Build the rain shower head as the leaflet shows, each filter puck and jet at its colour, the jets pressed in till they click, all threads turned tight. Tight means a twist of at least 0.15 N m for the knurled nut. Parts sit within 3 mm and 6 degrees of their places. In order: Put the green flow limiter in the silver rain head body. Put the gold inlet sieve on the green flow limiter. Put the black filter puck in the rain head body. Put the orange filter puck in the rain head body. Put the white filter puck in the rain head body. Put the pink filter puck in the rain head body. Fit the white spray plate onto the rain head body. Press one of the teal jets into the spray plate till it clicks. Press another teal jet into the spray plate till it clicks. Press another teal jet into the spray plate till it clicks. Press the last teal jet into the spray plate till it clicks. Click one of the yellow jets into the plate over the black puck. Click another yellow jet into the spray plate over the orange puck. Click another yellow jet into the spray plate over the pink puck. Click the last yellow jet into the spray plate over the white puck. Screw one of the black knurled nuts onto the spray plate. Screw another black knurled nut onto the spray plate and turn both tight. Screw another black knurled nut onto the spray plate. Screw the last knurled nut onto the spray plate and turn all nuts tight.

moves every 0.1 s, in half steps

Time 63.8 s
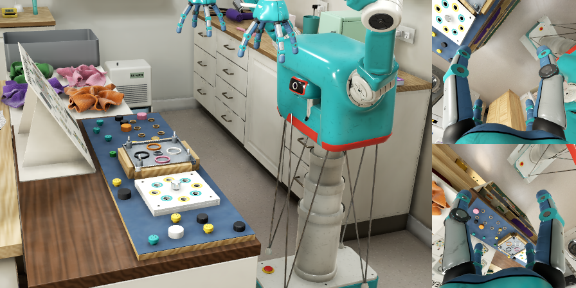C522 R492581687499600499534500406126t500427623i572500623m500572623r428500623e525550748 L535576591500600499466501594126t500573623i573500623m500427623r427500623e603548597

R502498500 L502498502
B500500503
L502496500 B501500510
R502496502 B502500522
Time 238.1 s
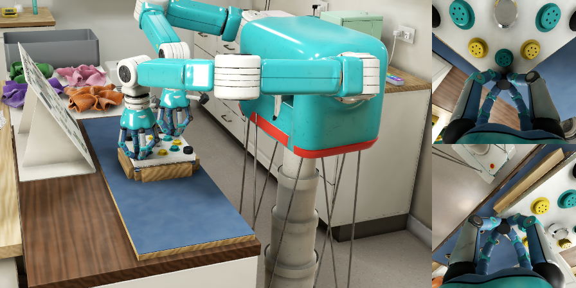C522 R476638614500600499405499469017t500485621i515500621m500515621r485500621e455565680 L456640573500600500597500525017t500515621i515500621m500485621r485500621e514575530

R502494500500604500500 L497490496500600502500e500496500
R502494500500582502500 L497490496500578502500
R502494502500540500500 L497490496500538502500m500533473r533501473
hold
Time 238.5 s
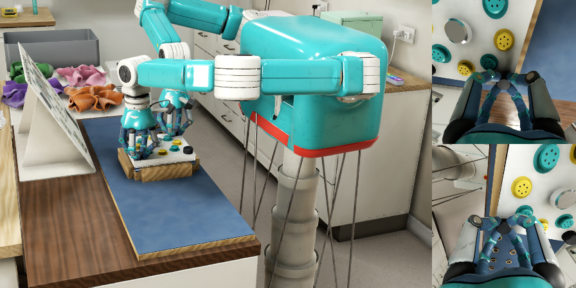C522 R476638614500600500403500525017t500485621i515500621m500515621r485500621e455562680 L456640573500600500596500472017t500515621i515500621m500485621r485500621e514575530

hold
hold
hold
R502488500500516500500t500513493i481500489m500480488r519500489 L498484498498514500500t500487493i480500489m500519489r519500489
R502482500500522500500t500499500i499500500m500499500r501500500 L498478498498520500500t500500499i499500500m500501500r501500500
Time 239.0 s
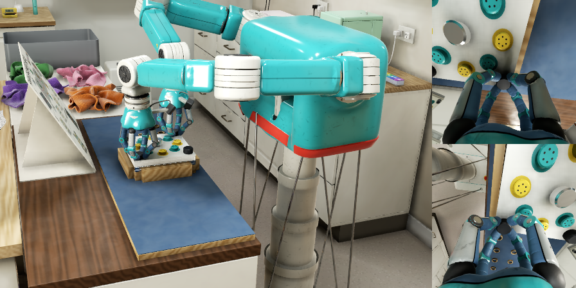C522 R476638614500600500404500529018t500484621i516500621m500515622r485500621e455562680 L456640573501600500595500467017t500515621i516500622m500484621r485500621e514575530

R504484499500476500500t500499500i501500500m500501500r499500500 L500478498498476502500t500501500i501500500m500499500r499500500
R504488501500422500500t500498500i502500500m500502500r498500500 L500482498500424502500t500502499i501500499m500498499r498500499
R502492502500396500500t500498499i502500499m500502499r498500499 L502492500500400500500t500502499i501500498m500497499r497500499
R502498500500392500500e498510500 L502500502500394498500t500503501i504500500m500496501r495500501
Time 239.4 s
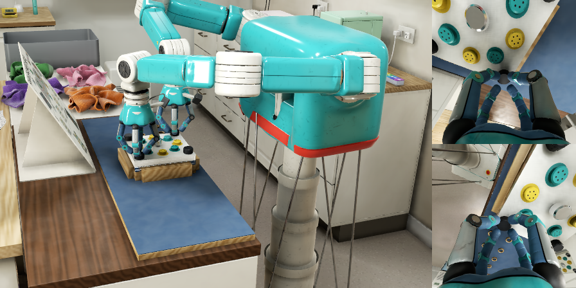C522 R476636614500600500401500487024t500482621i518500622m500518622r482500622e455563680 L456637573500600500600500508022t500518621i518500622m500482621r483500621e514573530

R502500500500390500500t500499500 L502498502500394498500t500504502i505500501m500496502r495500502
R502498502500392500500t500498501i503500501m500503501r497500501 L502496502500396500500t500504502i504500501m500496502r495500502
R502498502500392500500t500497502i504500501m500504501r496500501e498510500 L502496502500396500500t500503501i503500501m500497501
R500498502500390498500t500497501m500504501r496500501 L502498502500394500500
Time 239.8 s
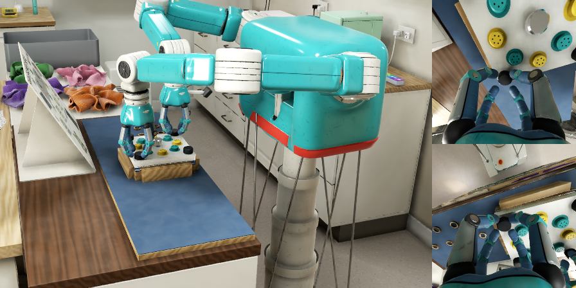C522 R476636614499600500441500420029t500479622i521500622m500521622r479500622e454565681 L456637573500600500566500576031t500523623i523500623m500478623r478500622e514571531

R502496500500390498500t500497501r497500501 L502498500500394500500t500501500m500498500
R502496500500390500500i502500501e498508500 L502496502500394500500t500501500e499486506
R502498502500390500500 L502496502500394498500
R502498502500390500500 L502496502500394500500
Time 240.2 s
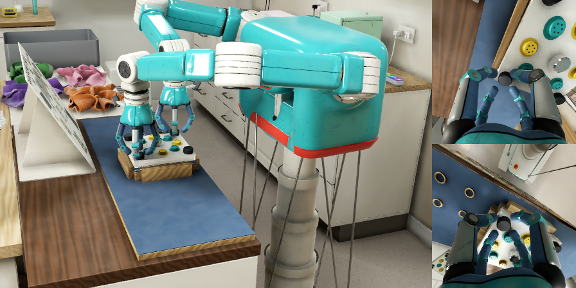C522 R476636614500600500518500402034t500476623i524500623m500523623r477500623e454567681 L456637573500600500493500600034t500524623i523500623m500476623r477500623e514569532

R502498500500390500500 L502498502500394500500
R502498500500392500500e498504502 L502496502500396500500
R502496502500392500500 L502498502500396498500
R502496502500392500500 L502498502500396498500
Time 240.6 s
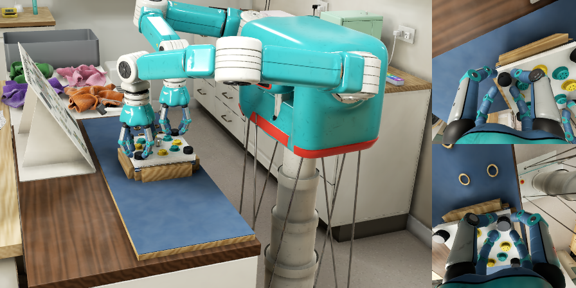C522 R476636614499600500583501445034t500476623i524500623m500523623r477500623e454569681 L456637573500600500425500566034t500524623i523500623m500476623r477500623e514567532

R502498500500390498500 L502496502500394500500e501480508
R502498500500390498500 L502496500500394500500
R502496502498392500500e500506500 L502496500500394500500
R502498502498392500500 L502498502500394498500
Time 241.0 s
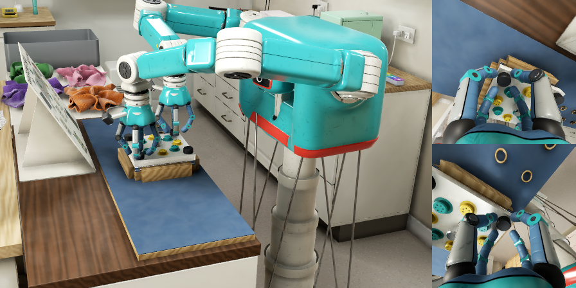C522 R476636614500600500597500523034t500476623i524500623m500523623r477500623e453571682 L456637573499600500400499493034t500524623i523500623m500476623r477500623e514563534

R500496500500392500500 L502498502500396498500
R500498500500396500500t500504500i496500500m500497500r504500500e500506498 L500498502500400500500t500496500i496500500m500503500r503500500
R502502500500420500500i495500500m500496500r505500500 L502500502500424500500t500495500i495500500m500504500r504500500
R502504502500444500500t500505500i495500500m500496500 L502504502500446498500i495500500m500504500
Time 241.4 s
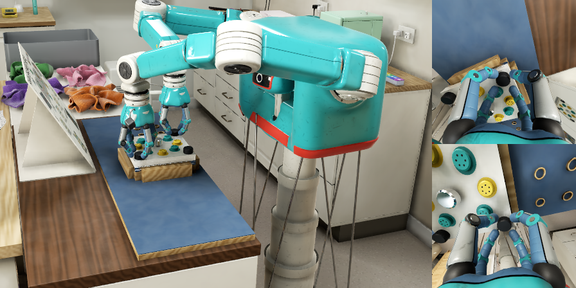C522 R476636614500600500558500581029t500479623i522500623m500521623r479500623e453573682 L456638573500600500428500431029t500521623i521500623m500478623r479500623e514561536

R502504502500460500500t500505500i495500500m500496500r505500500 L502504500500460500500t500495500i495500500m500504500r504500500
R502504502500466500500i496500500m500496500 L502504500500466500500m500504500r504500500
R502502502500478500500t500512494i482500490m500483491r517500491 L502500502500478500500t500499500i499500499m500502500r502500500
R502500502t500522485i467500476m500469478r532500477 Lt500492496i485500493m500513494r512500494
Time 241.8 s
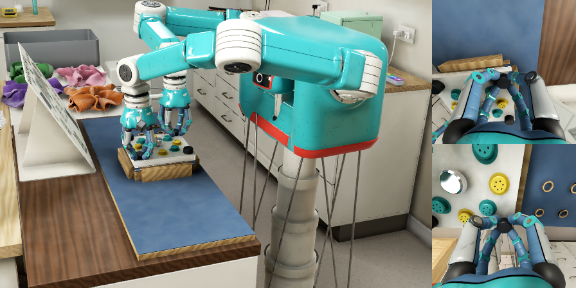C522 R476638614499600500536500593021t500483623i517500623m500517622r484500623e453574682 L456639573500600500447500415023t500517623i518500624m500481623r482500623e514560536

Rt500525482i465500472m500467474r534500473 Lt500484490i475500485m500524486r523500486
Rt500522485i468500476m500470478r531500477 Lt500482489i472500482m500525484r524500485
Rt500523484i466500473m500468475r533500474 Lt500484491i475500484m500523486r521500487
Rt500524483i465500471m500466473r534500472 Lt500484491i475500484m500523486r522500487
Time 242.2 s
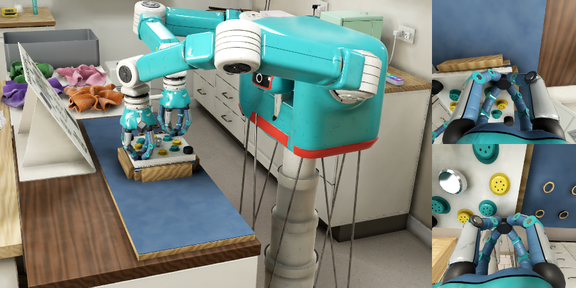C522 R476638614500600500536500593017t500485621i516500622m500516621r485500621e453574682 L456640573500600500447500415017t500515622i516500622m500484622r485500621e514561536

Rt500525482r535500471 Lt500484490i474500483m500524484r523500485
R505494503 L503488504
hold
Lt500482489i471500480m500527482r525500483
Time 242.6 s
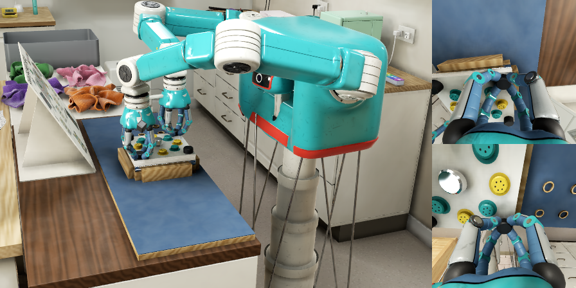C522 R476638614500600500536500593017t500485621i516500622m500515621r485500621e453574682 L456639573500600500447500415017t500515621i516500622m500484622r485500621e514560537

Lt500479486i468500476m500530478r529500479
Rt500524482r534500472 Lt500476484i465500472m500533474r532500475
R502494502500512500500 L502490502500512500500t500477483m500533473
R502494502500550500500e502490498 L502490502500550502500t500477484m500533474
R502494502500586500500t500525482i463500469m500465471r535500470 L502490502500582502500
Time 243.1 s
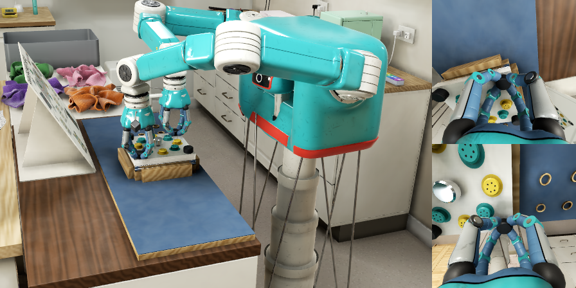C522 R476638614500600500558500581017t500485621i516500622m500515621r485500621e453573682 L456639573500600500428500431017t500514621i516500622m500484622r486500621e514561536

R504494501500600502500t500526480i462500467m500464469r536500468 L502490500500596502500
R502494502500602502500 L500492500500598502500
R502494502500604500500 L500492500500600502500
R502494502500604500500e502492498 L502492500500600502500
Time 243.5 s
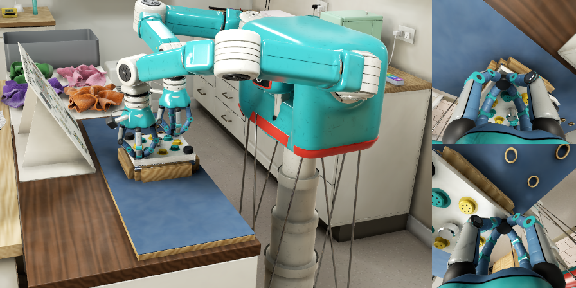C522 R476638614500600499598500519017t500485621i515500622m500515621r485500621e453573682 L456639573500600500400500496017t500514621i516500622m500484622r485500621e514564534

R504494501500604500500 L502492498500600502500
R504494501500604502500 L500490498500600502500
R502494502500604500500e502488500 L500490498500600502500
R504494501502602500500 L500490498500600502500
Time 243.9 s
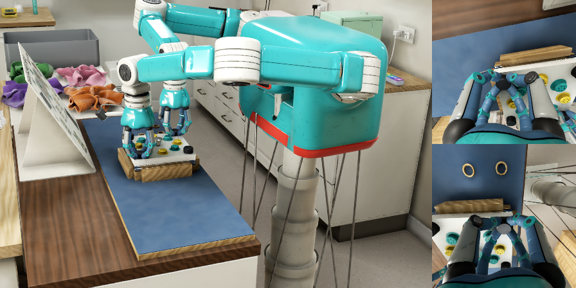C522 R476638614500600499584500445017t500485621i515500622m500515621r485500621e453571682 L456639574500600500424500565017t500514621i515500622m500484621r485500621e514567533

R504494501502602500500 L500490498500600502500
R504494501500604500500 L499492496500598502500e501502496
R504494501500604500500 L499490496500598502500i466500474m501533474
R504494501500604500500r537500467 L499490496500600502500
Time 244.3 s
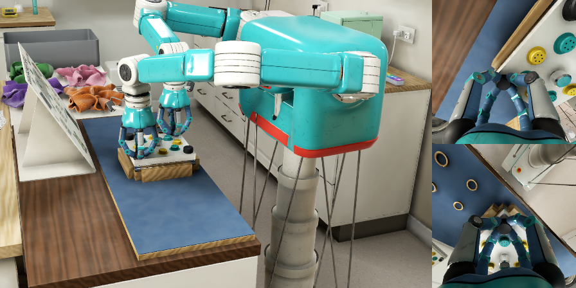C522 R476638614500600499523499403017t500485621i515500622m500515621r485500621e453570682 L456639574500600500487500599017t500514621i515500622m500484621r485500621e514569532

R504494501502602500500e503486495 L497490496500600500500
R504494501502604500500 L497490496500600500500
R504494501500604502500 L497490496500598502500
R504494501500596502500 L497490496500590502500i467500474m501532475
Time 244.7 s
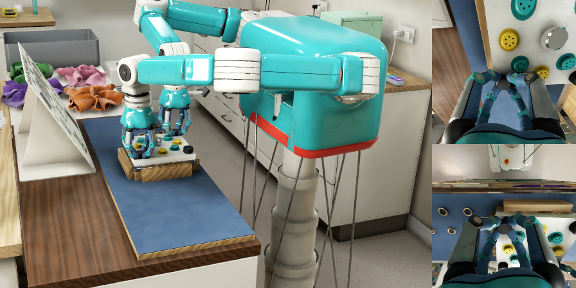C522 R476638614499600499451499413018t500485621i516500622m500516621r485500621e454568681 L456639574500600500556500583016t500515621i515500622m500485621r485500621e514572531

R502498502500470500500 L502496502500472500500
R502498500i461500466m500462468
hold
hold
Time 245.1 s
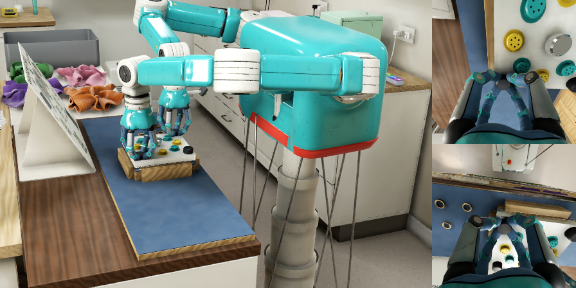C522 R476638614499600499470499405017t500485621i515500621m500515621r485500621e454569681 L456640573500600500539500592017t500515621i515500622m500484621r485500621e514572531

hold
R506486499502498498500t500517490i474500483m500475484r526500483 L500492502500510500500
R508478499t500503499i495500498m500495498r505500498 L500492502500524500500
R506478499t500499500i501500500m500501500r499500500 L502492502500530502500
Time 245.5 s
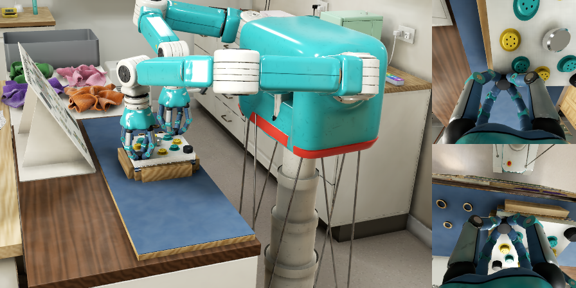C522 R476637614501600500470501405020t500484622i516500622m500517622r483500623e454568681 L456640573501600500550500587016t500514621i515500622m500484621r485500621e514572531

R506484501t500498500i502500500m500502500r498500500 L504492501500532502500
Rt500497499i503500499m500502499r498500499 L502492502500532500500
L502492502500532500500
Rt500499500i502500500 L502496502500498500500
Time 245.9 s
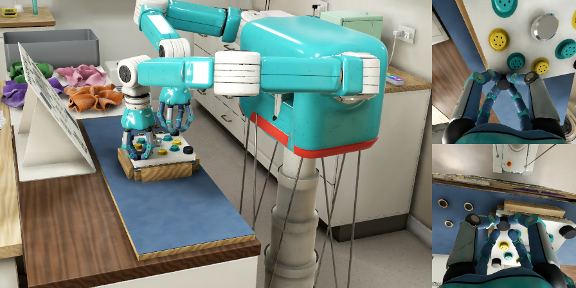C522 R476635614501600500471500404025t500481621i519500621m500519621r481500622e454567681 L456640574500600500566500575016t500515621i515500622m500485621r485500621e514573531

Rt500498501i504500501m500503501r497500501
Rt500496501i504500501m500504501r496500501 L502496502t500478484i467501475m501531476r531501475
Rt500496501i504500501
Rt500497501m500503501r497500501
Lt500481487i471501479m501528480r528501480
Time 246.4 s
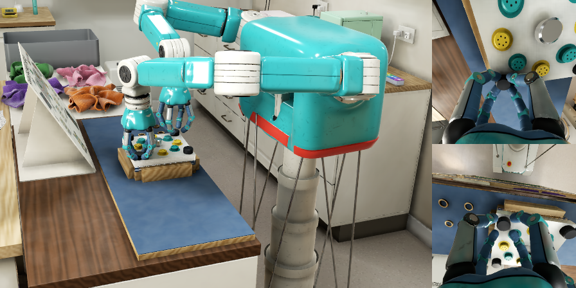C522 R476636614500600500471500404032t500477622i523500623m500523622r477500623e454567681 L456640574500600500561500579016t500514621i515500622m500484621r485500621e514573531

R502490502t500499501 L502494502t500491495i486500493m500513493r513500493
R502482502 L502492502t500501500i500500501m500500501r500500501
R502480500 L502488502t500502500i501500500m500499500r499500500
R502482502t500497500i503500500m500503500r497500500 L502486500t500502500i502500500m500498500r498500500
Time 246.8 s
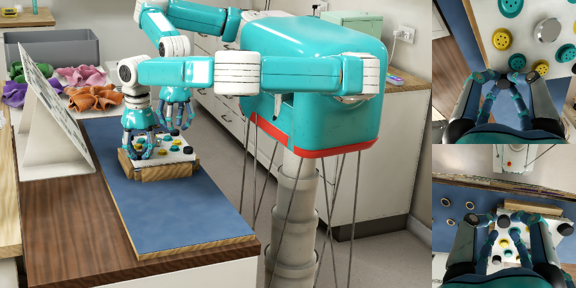C522 R476633614500600500471500404034t500476623i523500623m500524623r476500623e454566681 L456640574500600500561500579022t500517622i518500623m500482623r483500623e514573531

R493476519498490500500t500489500i512500501m500511501r489500500 L502482500t500503500i503500499m500497499r497500499
R482468541498478500500t500488500i513500500m500512500r488500500 L502478502
R470466561500472500500i510500500r490500500 L502476502i503500500r497500500
R464470572500470500500 L502472500t500503501i504500501m500497501r496500501
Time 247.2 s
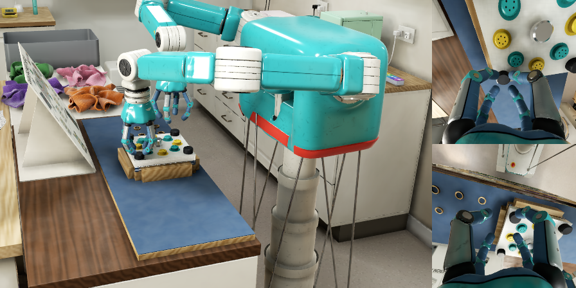C522 R472628622500600500484500401056t500465623i535500623m500534623r466500623e454564691 L456636574500600500561500579027t500520622i521500622m500480622r480500622e514571531

R462474574500468500500 L510470482500510500500t500512501i512500501m500488501r488500501
R462476576500468500500 L521466461500524502500t500516501i515500500m500485501r485500501
R463476578500470500500m500501500e522488584 L529466437500532502500i512500500r487500501
R463480578502470500500 L534468426500532500500
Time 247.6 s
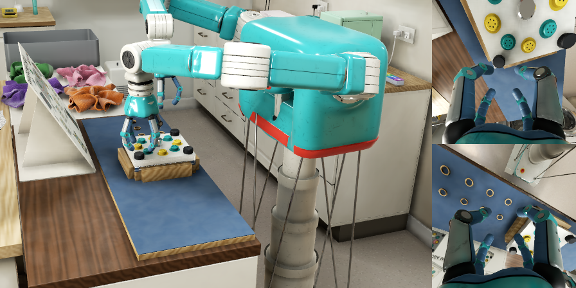C522 R464623638500600499507499400059t500464623i537500623m500536623r463500623e457562710 L460629566499600500572500570054t500534623i534500623m500467623r467500623e519567523

R460484576500468500500 L537472422500532500500m500497500
R464490570500468500500 L537476422500532500500m500498500
R472496559500470500500 L539478418498534500500
R480500543500470500500 L539480418498534500500
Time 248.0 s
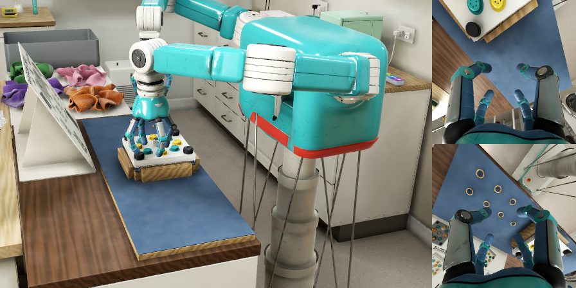C522 R456621653500600499529499404060t500464623i537500623m500537623r463500623e463563725 L467624549499600500586500550059t500536623i536500623m500464623r464500623e530565510

R490500526500480502500 L537486422500532500500e552490454
R497498510502492502500 L534490428500532500500
R500498502 L528494441500532500500
R500498500500500500500 L522500456500532498500
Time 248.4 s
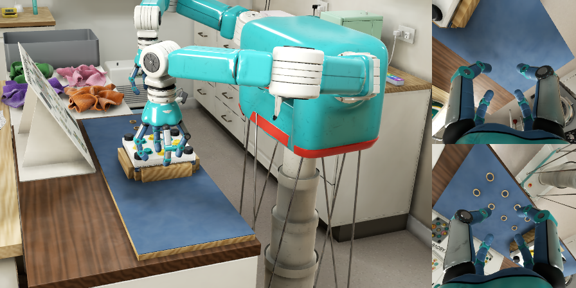C522 R454622656500600500538500408060t500464623i537500623m500537623r463500623e464563727 L474622535499600500595501531060t500536623i536500623m500463623r464500623e540564501

R500498500 L513502476498522498500
hold
hold
hold
hold
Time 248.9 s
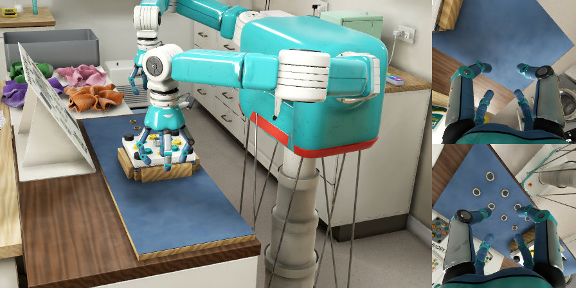C522 R454622656500600500538500408060t500464623i537500623m500537623r463500623e464563727 L476623530500600500598500518060t500536623i536500623m500463623r464500623e542565500

R502498500 L500498500
L500500500
hold
R502498500 L502500500
hold
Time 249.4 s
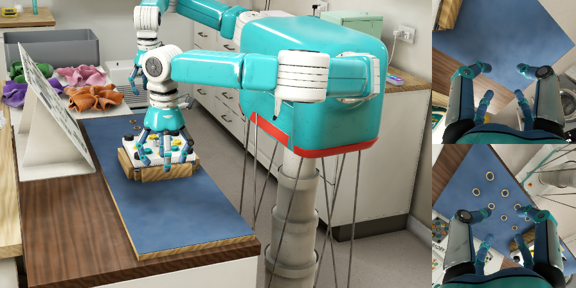C522 R454622656500600500538500408060t500464623i537500623m500537623r463500623e464563727 L476624530500600499598500519060t500536623i536500623m500463623r464500623e542565500

hold
L493494521500496500500t500496500i496500500m500504500r505500500
L482490543500494500500t500488500i488500500m500512500r512500500
R500498502 L471492567500494500500
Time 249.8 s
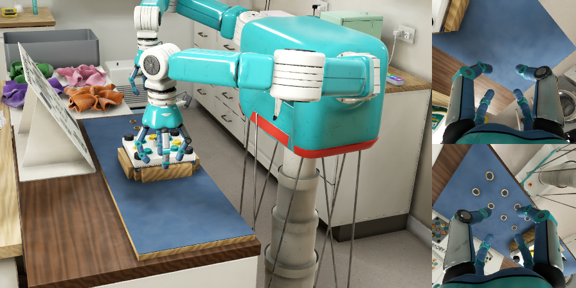C522 R454622656500600500538500408060t500464623i537500623m500537623r463500623e464563727 L474623534500600500598500521051t500532623i532500623m500467623r468500624e539565502

L465500578500494500500t500495499i493500499m500506499r507500498
L463506582500492502500t500485494i478500491m500522491r523500490
L464510584502492502500t500496499i495500499m500505499r506500499
L464512584502494500500t500488495i484500493m500516493r516500493
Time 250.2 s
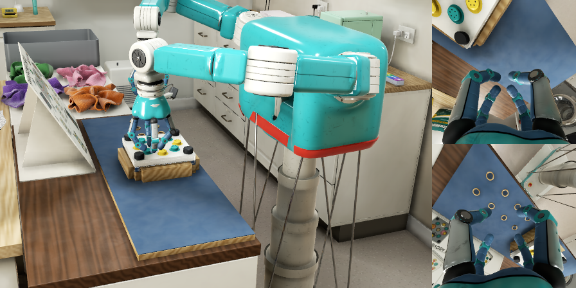C522 R454622656500600500538500408060t500464623i537500623m500537623r463500623e464563727 L466625551500600500597500526020t500518620i515500619m500484619r486500619e527566512

L463516582500494500500t500506503i509500504m500492504r490500504
L467520578500492500500r490500504
L470522571500492500500
L477520554500494502500
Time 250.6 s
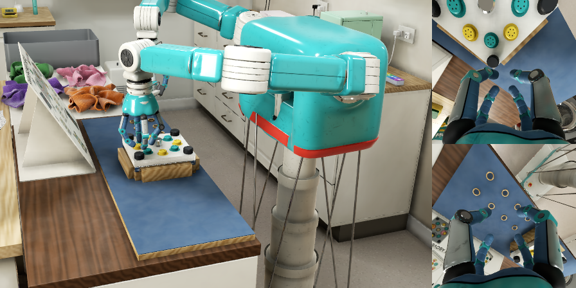C522 R454622656500600500538500408060t500464623i537500623m500537623r463500623e464563727 L458629568501600500595499531032t500523623i522500622m500478622r478500623e517569526

L485516538500494502500
L493510519
hold
hold
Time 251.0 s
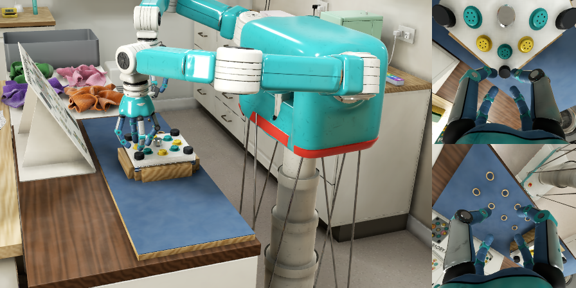C522 R454622656500600500538500408060t500464623i537500623m500537623r463500623e464563727 L456632573500600500594500534034t500524623i524500623m500476623r476500623e514571530

hold
hold
L502510502e498500502
L502524502
L503530504
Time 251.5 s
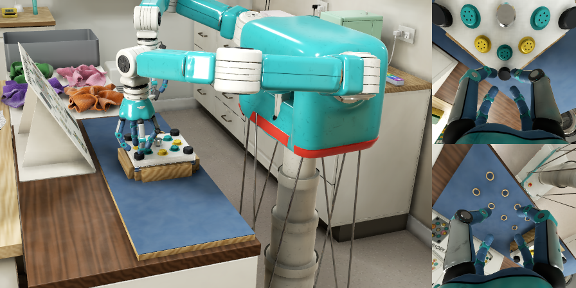C522 R454622656500600500538500408060t500464623i537500623m500537623r463500623e464563727 L456635573500600500594500533034t500524623i524500623m500476623r476500623e514572530

L502528502t500496500i496500500m500503500r504500500
L500518502t500495500m500504500r505500500
L500508500t500495500i495500500m500504500r505500500
Lt500495500i495500500m500504500r505500500
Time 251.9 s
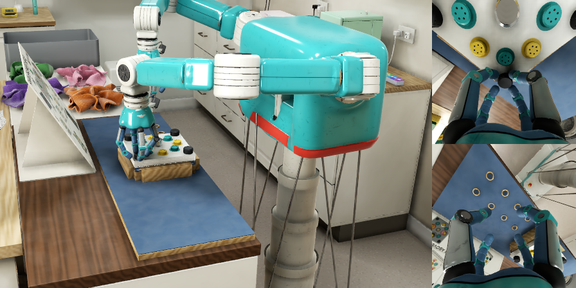C522 R454622656500600500538500408060t500464623i537500623m500537623r463500623e464563727 L456640573500600500594500533027t500520623i520500623m500479623r480500623e514574531

L502498500500502500500t500501500i495500500m500504500r504500500
L502496500500518500500t500496498i495500498m500505498r505500498
L500498500500534500500t500485492i482500489m500518490r519500489
L500498500500526500500t500479488i475500483m500525484r526500482
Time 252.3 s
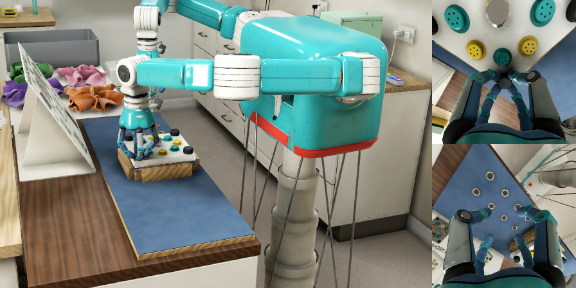C522 R454622656500600500538500408060t500464623i537500623m500537623r463500623e464563727 L456640573500600500598500521019t500518623i516500622m500485621r484500622e514575531

Li475500484r526500483
Lt500477485i470500478m500527480r531500477
Lt500473481i466500472m500532474r535500471
L500492500500506502500t500470477i463500466m500535468r538500465
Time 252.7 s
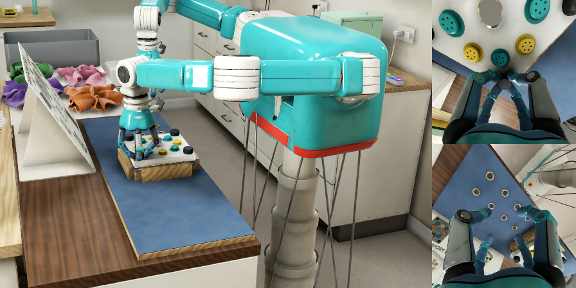C522 R454622656500600500538500408060t500464623i537500623m500537623r463500623e464563727 L456640573501600500599499517016t500516622i515500621m500486620r485500621e513575531

L500492500500528502500
L500492500500546502500t500471478i463500467r538500466
L500492500500538502500
hold
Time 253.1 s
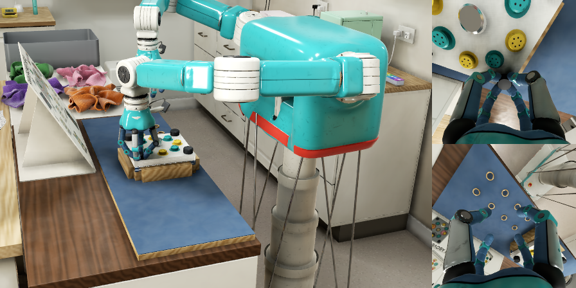C522 R454622656500600500538500408060t500464623i537500623m500537623r463500623e464563727 L456640574500600500600500494016t500516621i515500621m500487620r485500621e514576530

hold
hold
L500490498t500484491i478500486m500521487r523500486
L500488498t500501500i499500500m500501500r501500500
L500484500t500501500i501500500m500499500r499500500
